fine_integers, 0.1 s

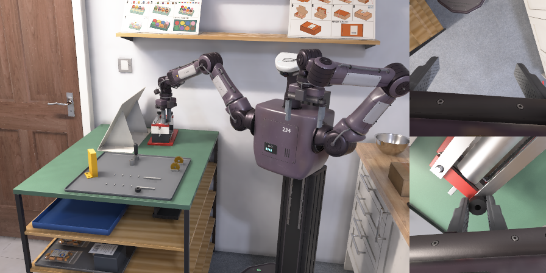R 52 -760 142, 0 0 -100, -100 3 0, 24. L 259 165 384, 0 0 -100, 0 100 0, 110. Base. Camera 1474 808 779, -70 -63 -33, -67 74 2
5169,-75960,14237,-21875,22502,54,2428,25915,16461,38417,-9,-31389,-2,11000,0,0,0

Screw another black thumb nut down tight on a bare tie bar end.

5129,-76009,14242,-16409,26840,113,6,25907,16443,38427,-9,-31390,17,11000,-2,3,3
